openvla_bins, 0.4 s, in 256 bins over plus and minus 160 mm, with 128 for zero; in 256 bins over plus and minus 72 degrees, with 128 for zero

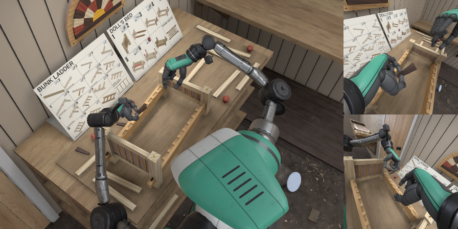R -3 -114 1332, -22 81 54, -96 -8 -28, 15, tips 15 25 124, 15 68 125, 6 43 74, -10 41 66, -21 39 59. L -133 -4 1330, 67 33 67, 26 74 -62, 2, tips 18 -34 106, 19 -57 108, 6 -45 65, -10 -41 58, -22 -41 53. Base. Camera 1320, 0 -58 -82

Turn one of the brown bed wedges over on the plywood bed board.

108 150 114 121 112 121 40 128 128 128 128 128 128 128 128 128 128 128 128 128 128 128 178 125 147 128 136 116 1 128 127 128 128 129 128 128 128 128 128 127 127 128 128 128 128 128 128
